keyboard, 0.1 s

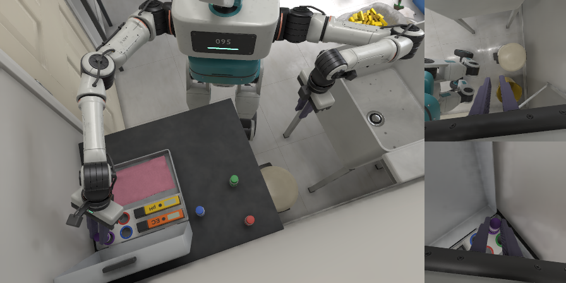R -346 818 24, -25 84 -48, -89 0 46, 23. L 292 827 430, 0 100 0, 31 0 -95, 20. Base. Camera 921, -2 93 36, 100 2 0

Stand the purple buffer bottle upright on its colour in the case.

R> x6
